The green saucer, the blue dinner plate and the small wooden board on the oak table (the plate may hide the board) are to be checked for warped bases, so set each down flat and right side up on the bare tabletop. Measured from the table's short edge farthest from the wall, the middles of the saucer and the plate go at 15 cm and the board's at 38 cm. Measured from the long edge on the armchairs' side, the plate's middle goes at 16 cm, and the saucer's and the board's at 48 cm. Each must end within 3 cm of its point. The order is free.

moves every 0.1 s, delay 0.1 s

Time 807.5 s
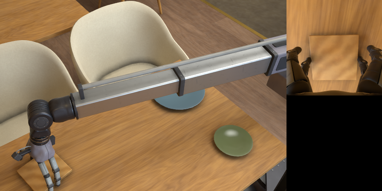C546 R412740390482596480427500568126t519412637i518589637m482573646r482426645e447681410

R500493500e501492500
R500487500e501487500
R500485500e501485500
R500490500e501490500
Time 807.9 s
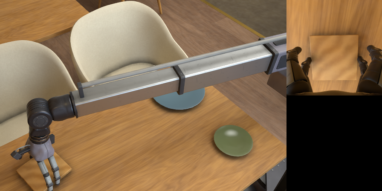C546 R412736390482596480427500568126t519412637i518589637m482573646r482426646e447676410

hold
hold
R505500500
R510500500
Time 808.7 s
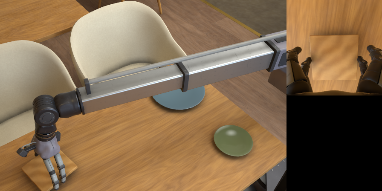C546 R419735390482596480427500568126t519412637i518589637m482573646r482427646e453675411

R551500498
R555499498
R558499499
R557500499
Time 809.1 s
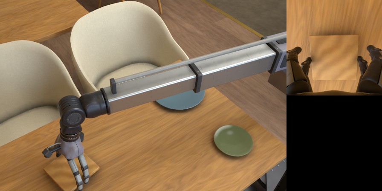C546 R439735389482596480427500568126t519412637i518589637m482573646r482427646e473676411

R557501498
R556501498
R556500499
R557500499
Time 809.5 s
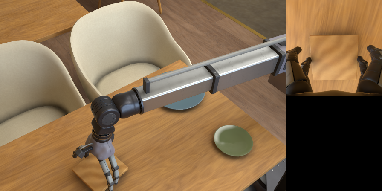C546 R466735389481596480427500568126t519412637i518589637m482573646r482426646e503676411

R558500498
R557500498
R558500498
R556500499
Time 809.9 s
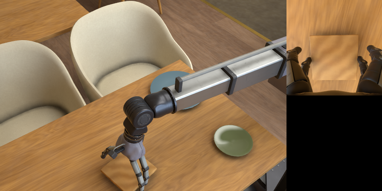C546 R490735388481596480427500568126t519412637i518589637m482573646r482426646e526676412

R557500498
R556500498
R551500499
R547500499
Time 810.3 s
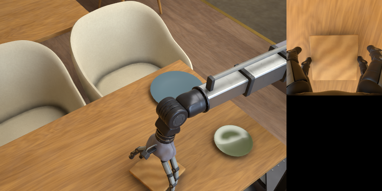C546 R513735387481596480427500568126t519412637i518589637m482573646r482426646e549676413

R539500499
R531500499
R522500499
R513500500
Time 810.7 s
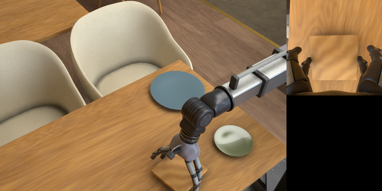C546 R529735387481596480427500568126t519412637i518589637m482573646r482426646e562676414

R506500500
hold
hold
hold
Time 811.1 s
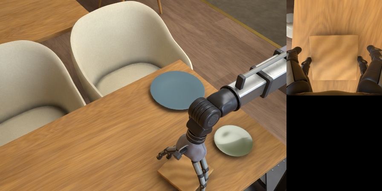C546 R531735387482596480427500568126t519412637i518589637m482573646r482426646e563676414

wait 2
R500504500e501505500
R500510500e501511500
R500515500e501515500
R500512500e501513500
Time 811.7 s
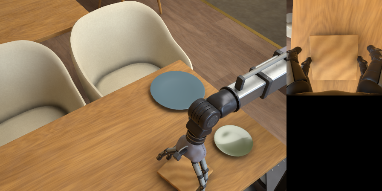C546 R531738387482596480427500568126t519412637i518589637m482573646r482426646e563679414

Re501506500
hold
hold
hold
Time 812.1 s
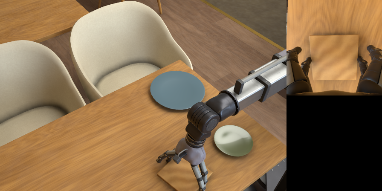C546 R531740387482596480427500568126t519412637i518589637m482573646r482426646e563680414

Rm500491503r500509503
Rm500499501r500501501
Rt500499499i500501499m500501500r500499500
Rt500498498i500502498m500501500r500499500
R500501500t500497498i500503498m500501500r500499500
Rt500497498i500503498m500502499r500498500
Rt500499500i500501500
Rt500502501i500499501m500502499r500498499
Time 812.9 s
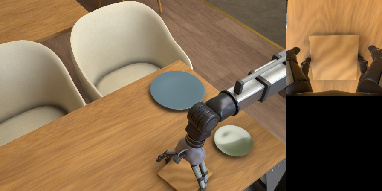C546 R531740387482596480427500568126t519409635i518591635m482576645r482423645e563681414

Rt500504503i500497502m500507496r500495496
Rt500504503i500496503m500510493r500490493
Ri500496503
R500498500m500505497r500495497
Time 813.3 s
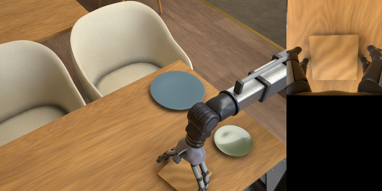C546 R531740387482596480427500568126t519413638i518588638m482585640r482415640e563681414

R500493500i500499501e501493500
R500484500e501485500
R500477500e501479501
R500472501e502476502
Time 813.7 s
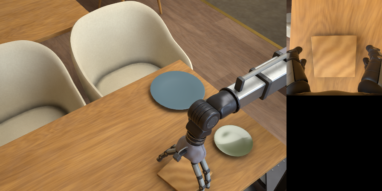C546 R531734387482596480427500568126t519413638i518587639m482587639r482413639e563675414

R500473501e502477502
R500477500e500478499
R500483499e499482498
hold
